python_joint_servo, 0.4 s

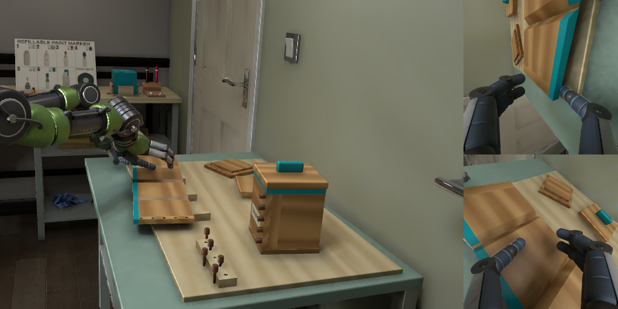R joints -38 28 59 31 -53 48, 638 235 871, 75 30 -59, 60 -69 40, 49, tips 0 -33 146, 12 33 146, -12 33 146. L joints 30 7 88 13 -79 -41, 611 404 854, 85 -16 -50, -49 9 -87, 49, tips 0 34 145, 12 -33 146, -12 -33 146. Torso joints 661. Base. Camera 312 -1055 1296, 37 89 -28, 93 -37 6
right.servo_j([-0.667, 0.486, 1.030, 0.545, -0.919, 0.842])
right.gripper.move(0.049)
right.move_thumb(0.000, -0.033, 0.146)
right.move_index(0.012, 0.033, 0.146)
right.move_middle(-0.012, 0.033, 0.146)
left.servo_j([0.516, 0.125, 1.532, 0.233, -1.386, -0.711])
left.gripper.move(0.049)
left.move_thumb(0.000, 0.034, 0.145)
left.move_index(0.012, -0.033, 0.146)
left.move_middle(-0.012, -0.033, 0.146)
torso.move(0.661)
base.move(0.000, 0.000, 0.000)

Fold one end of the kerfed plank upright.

right.servo_j([-0.666, 0.490, 1.015, 0.550, -0.910, 0.834])
right.gripper.move(0.051)
right.move_thumb(0.000, -0.034, 0.146)
left.servo_j([0.580, 0.126, 1.573, 0.446, -1.453, -0.793])
left.gripper.move(0.050)
left.move_thumb(0.000, 0.034, 0.146)
